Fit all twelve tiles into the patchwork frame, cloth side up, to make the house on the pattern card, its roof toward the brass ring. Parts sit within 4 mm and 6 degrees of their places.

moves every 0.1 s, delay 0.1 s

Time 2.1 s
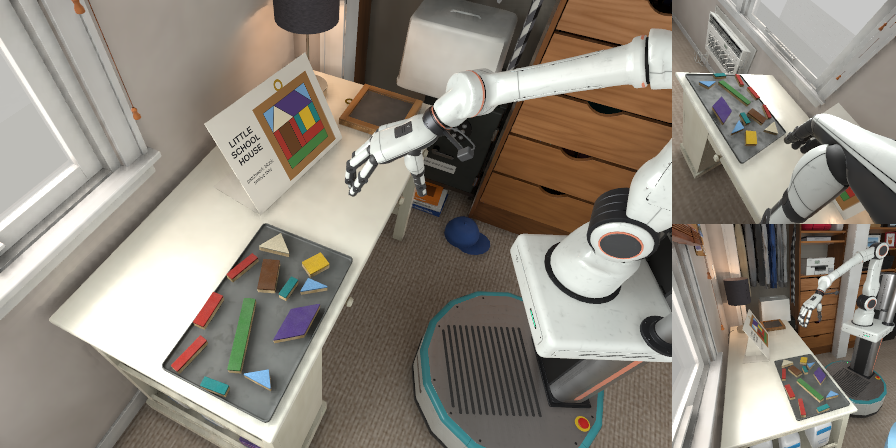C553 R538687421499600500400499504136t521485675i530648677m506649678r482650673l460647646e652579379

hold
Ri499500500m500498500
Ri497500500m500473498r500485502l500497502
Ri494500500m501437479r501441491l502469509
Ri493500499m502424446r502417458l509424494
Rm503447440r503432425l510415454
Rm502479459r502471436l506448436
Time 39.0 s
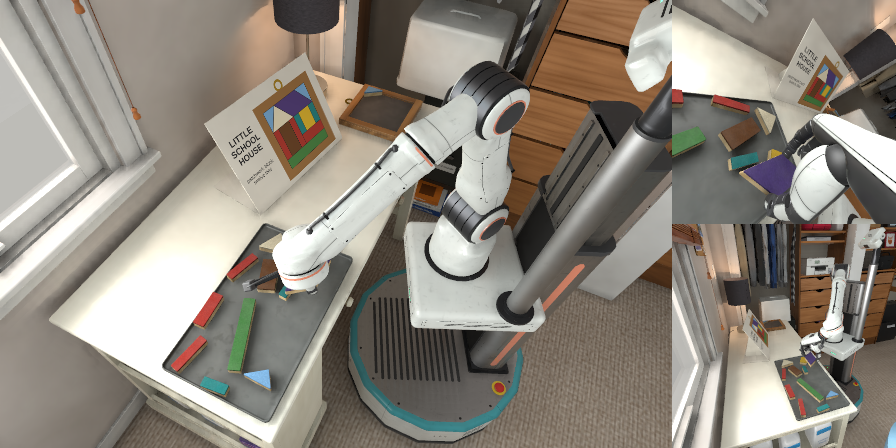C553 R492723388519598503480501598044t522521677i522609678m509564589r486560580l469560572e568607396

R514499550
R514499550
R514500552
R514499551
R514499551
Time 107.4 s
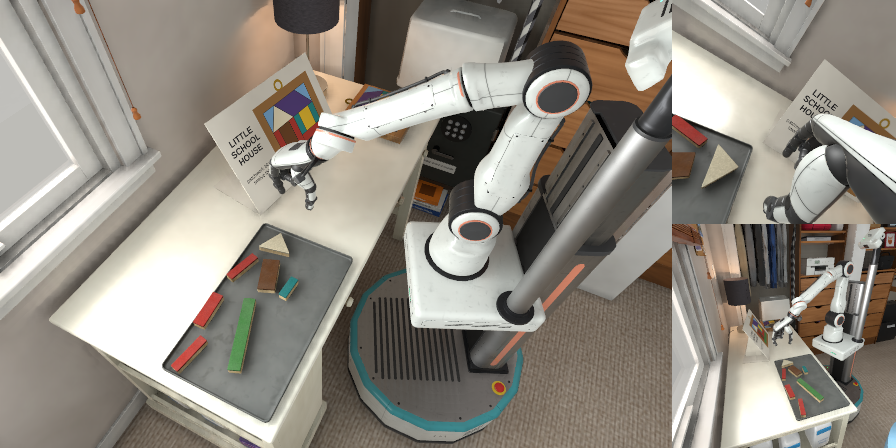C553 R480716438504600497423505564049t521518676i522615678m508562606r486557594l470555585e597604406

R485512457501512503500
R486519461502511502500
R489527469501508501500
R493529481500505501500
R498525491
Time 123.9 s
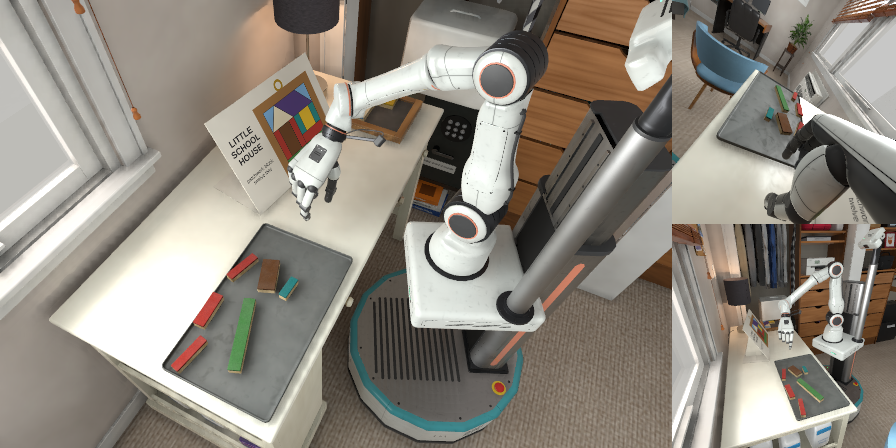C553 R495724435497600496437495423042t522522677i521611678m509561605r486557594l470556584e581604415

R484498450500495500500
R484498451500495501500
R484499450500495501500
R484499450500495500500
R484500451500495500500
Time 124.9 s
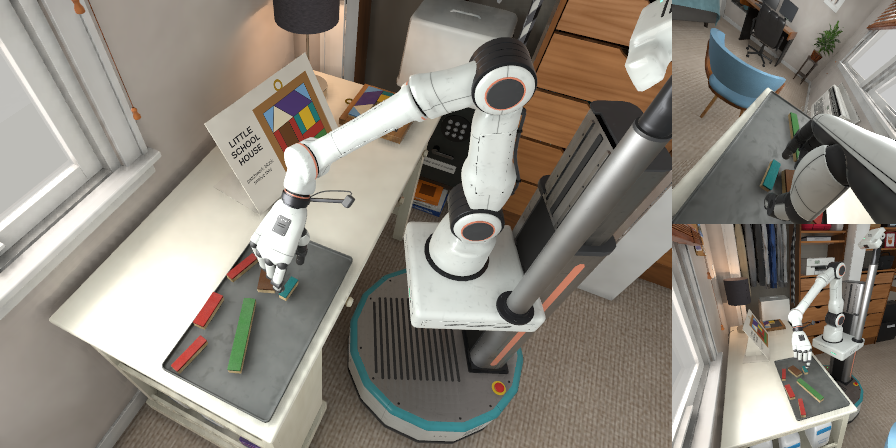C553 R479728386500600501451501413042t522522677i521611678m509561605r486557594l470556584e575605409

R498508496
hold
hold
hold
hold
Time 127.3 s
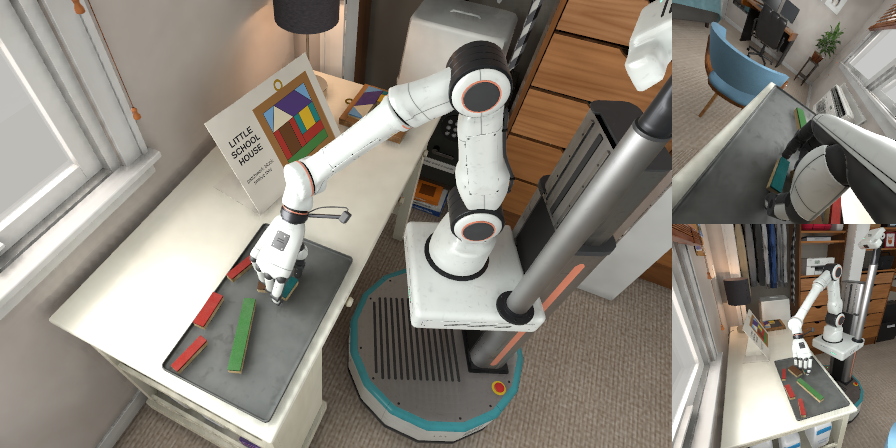C553 R478739384499600500452499412041t522523677i521610678m509561605r486557594l470556584e566606410

Rt500505500i500495500
Rt499500500i500499500
Rt500503499i500496499m500500499r500500499
Rt501507499i501493499m500500496r500500496l500500497
Rt501510499i501490499m500500495l501500496
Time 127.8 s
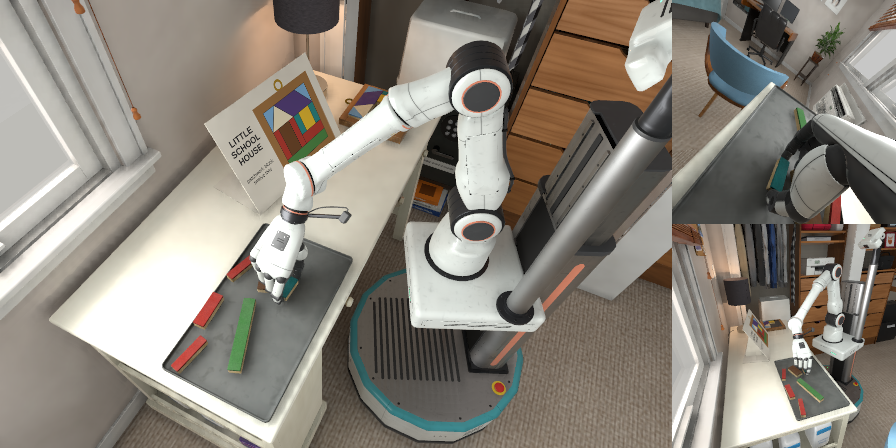C553 R478738384499600500452499412035t521527677i521606678m509561605r486557594l470556584e566606410

Ri501491499m500500495r500500496l501501496
Rt501510499i501490499m500500495r500500496l501501496
Rm500500496r500500496
Rm500500496r500501496l500501497
Rt500510498m500500496r500501496l500501497
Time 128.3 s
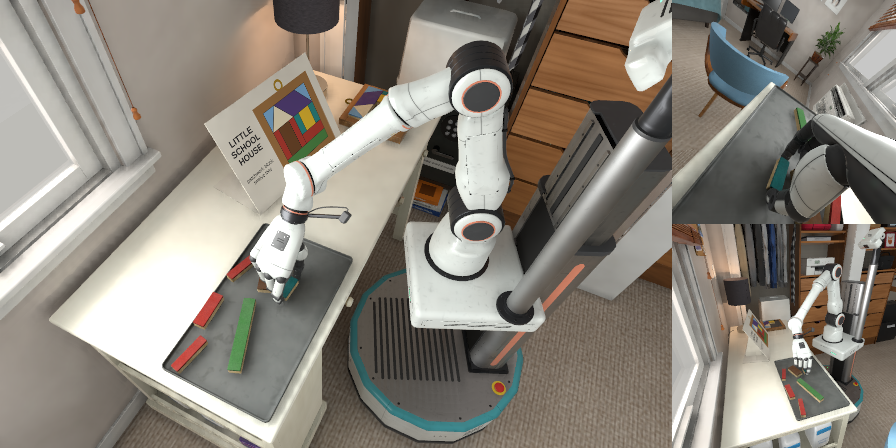C553 R478738384499600500452499412033t522529677i522605678m509562597r486557587l470557578e566606410

R501498501m500500496r499501496l500501497
R501490501m500500496r499501496l500501497
R501481501m500501497l500501497
R501475503500501500500m500502498r500502498l500501498
R504474508500502499500
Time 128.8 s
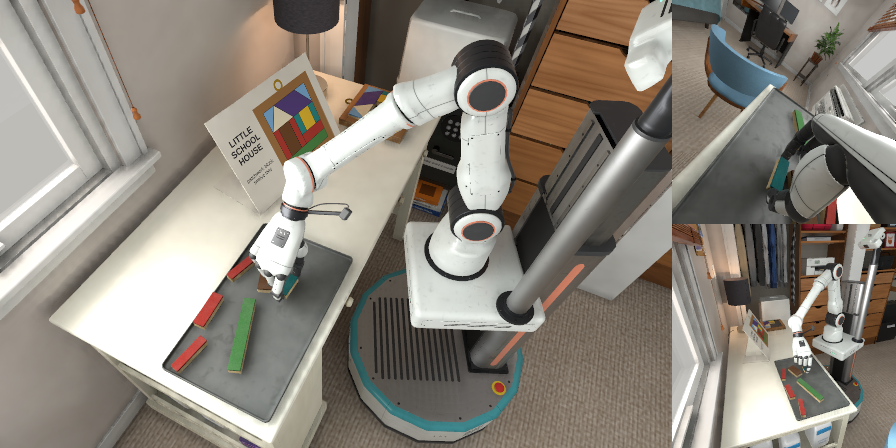C553 R478734385499600500452499412033t522529676i522605678m509562591r486558581l469559573e569606409

R510478521500505499500
R515483533500508500500m500501499r499502499
R519489543500510500500
R521495546500511499500
R522498548501512499500
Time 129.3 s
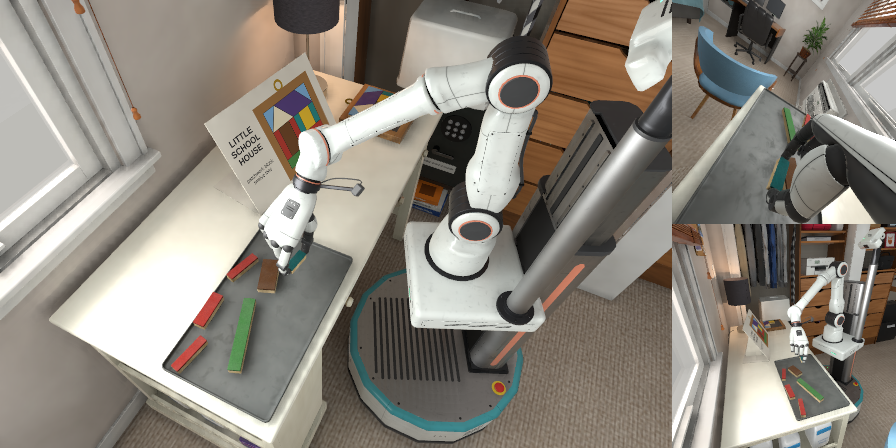C553 R484724398498600499442498419034t521529676i522605678m509564589r485561580l469560572e583604409

R522499548501511498500
R522500549501511498500
R522501549501512498500
R522501549502512499500
R522501548502511499500
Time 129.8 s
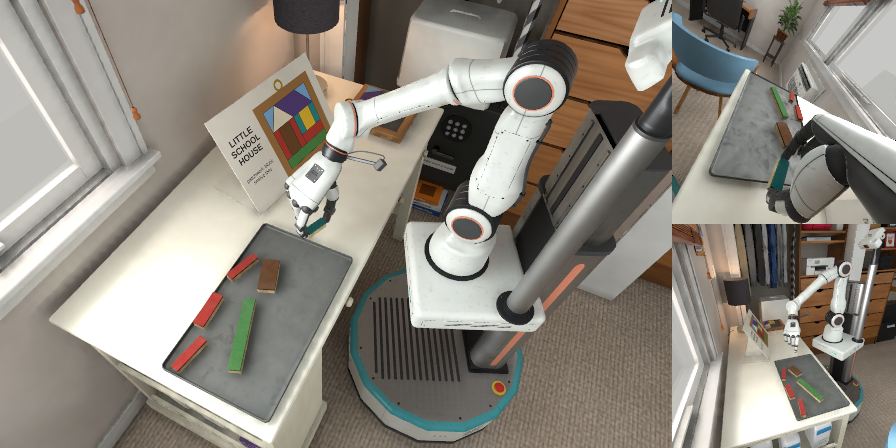C553 R496723424498600498425498434034t521529676i522605678m509564589r485561580l469560572e591604406

R521500548501511498500
R521500548501511498500
R521501549502512498500
R522501549502512498500
R522501548501512498500
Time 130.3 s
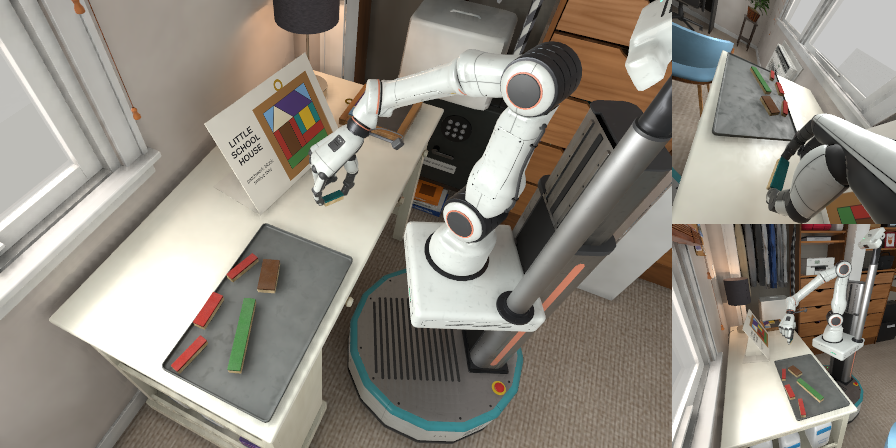C553 R508723450498600499412498452034t521529676i522605678m509564589r485561580l469560572e591604406

R522500549501511499500
R521501549502511499500
R521501548502512498500
R521501547501512498500
R522500548501511499500t502510499
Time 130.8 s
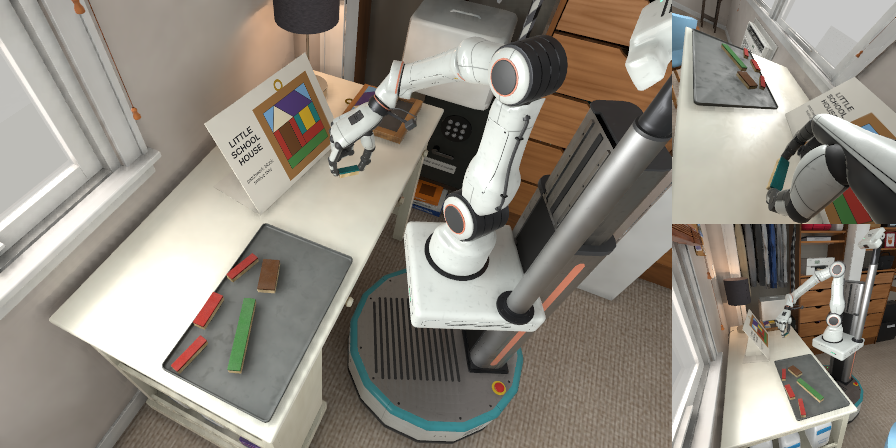C553 R520723476499600499404498472034t521529676i522605678m509564589r485561580l469560572e587604413

R521500548502511499500
R521500549502512499500
R521500549501512499500
R521501548501512499500
R521501547502512499500
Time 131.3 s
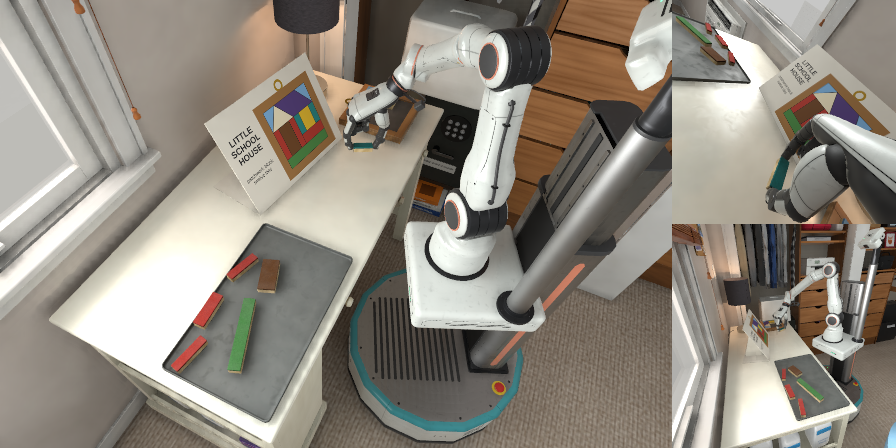C553 R532723503499600499400499494034t523529677i522605678m509564589r485561580l469560572e585605426

R522500548502512499500
R522500549501512499500
R521501548501512499500
R521501547502512499500
R521500549502512499500
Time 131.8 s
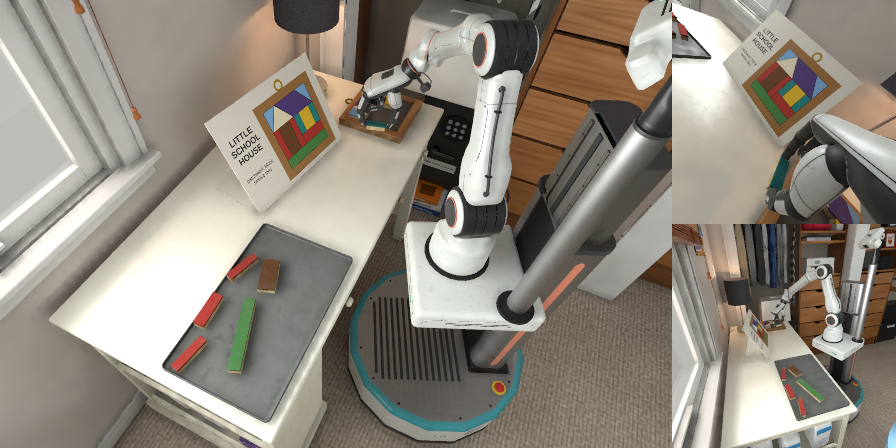C553 R544723529499600498401500516034t523529677i522605678m509564589r485561580l469560572e586610440

R521500548502511499500
R521502547502511499500
R519504543502511500500
R516505536502510500500
R511507525502507500500t500510498
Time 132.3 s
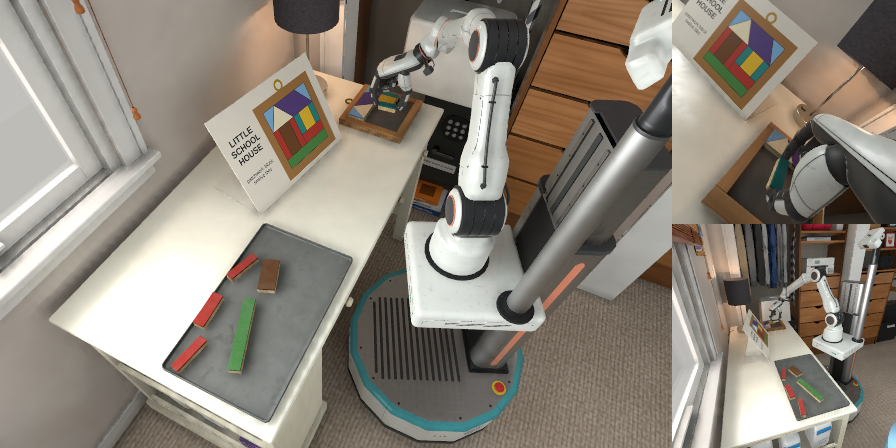C553 R555724554500600499407500537034t523529677i522605678m509564589r485561580l469560572e589617454

R506508515502504500500
R503506507
hold
hold
hold
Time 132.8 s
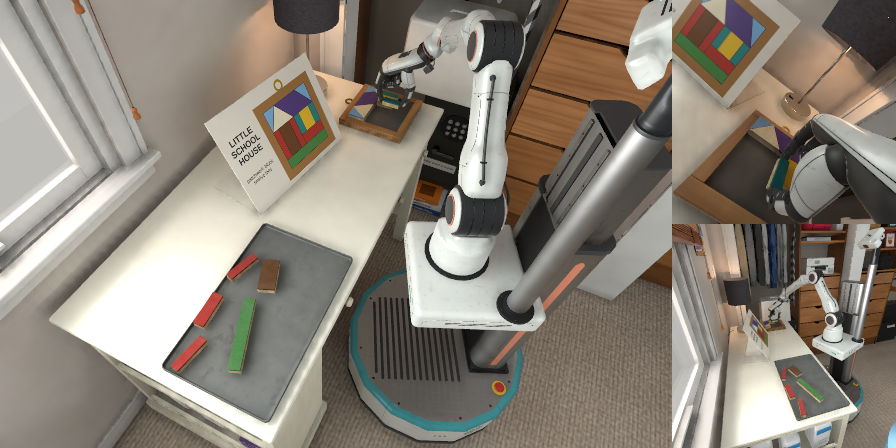C553 R559727562500600500410500543034t522529676i522605678m509564589r485561580l469560572e590620459

hold
hold
R499499499
hold
R499500499
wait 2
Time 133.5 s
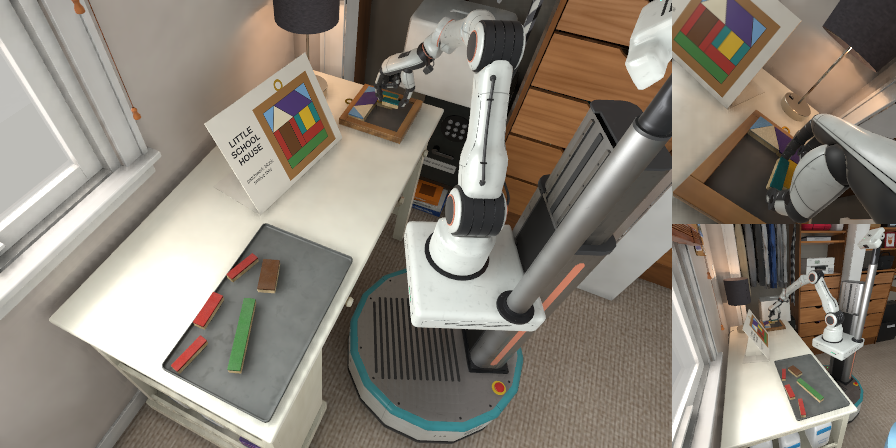C553 R559727562500600501410499543034t522529676i522605678m509564589r485561580l469560572e590620459

R499502498
R499505498
R500509498
R500512499
R500512499
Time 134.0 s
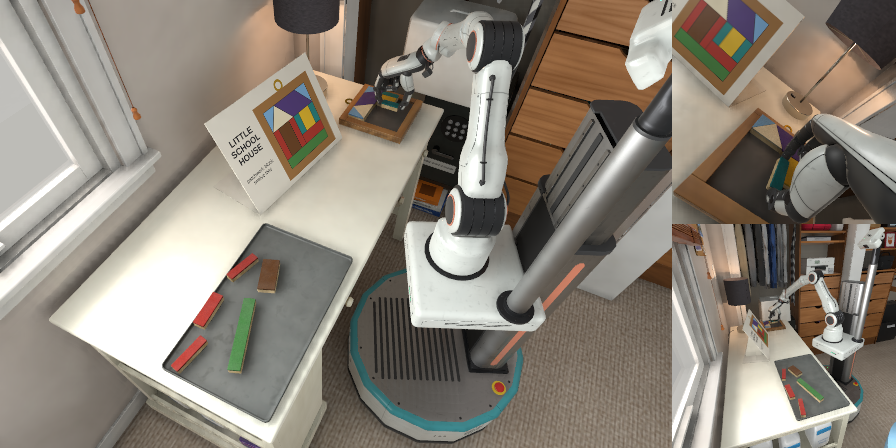C553 R559730562500600501410500543034t522529676i522605678m509564589r485561580l469560572e589620460

R500509499
R501504501
R502501503
hold
hold
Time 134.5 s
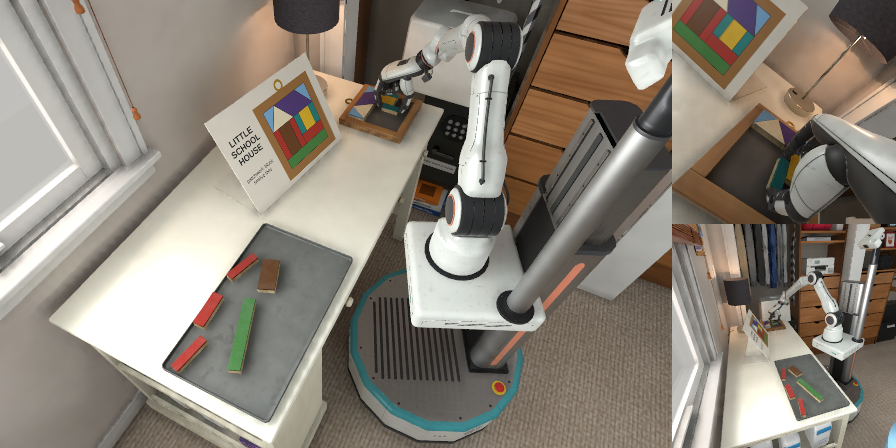C553 R559734563500600501410499543034t522529676i522605678m509564589r485561580l469560572e590622462

hold
Rt500505499i500494499
Rt500501500i500499500
Rt500499500i500501500
Rt500499500i500502500
Rt500498500i500502500
Rt500497500i500503500
Rt500496500i500503500
Rm500498507r500500504l500500503
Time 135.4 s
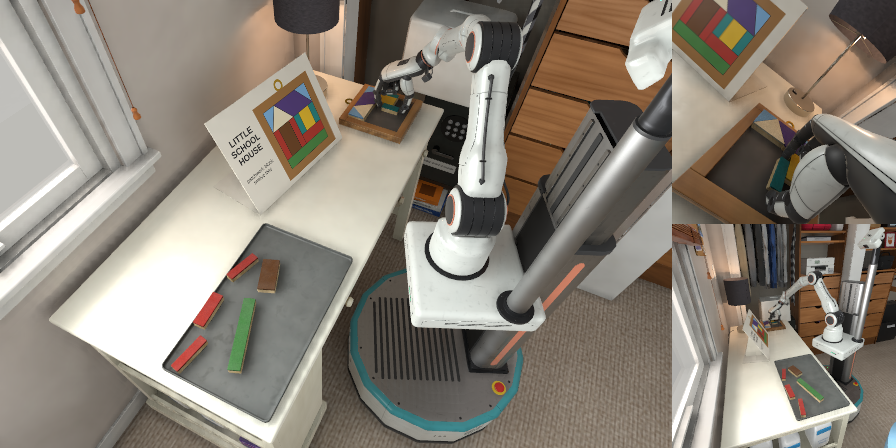C553 R559734563500600501410499543039t522526676i522608678m509564589r485561580l469560572e590622462

Rm500499508r500499506l501497507
Rm500500508r500497510l500498505
Rt499500500m500500508l501498507
Rm500499507r500500503l501499505
R500497499502500503500m500499506r500500503l501498504
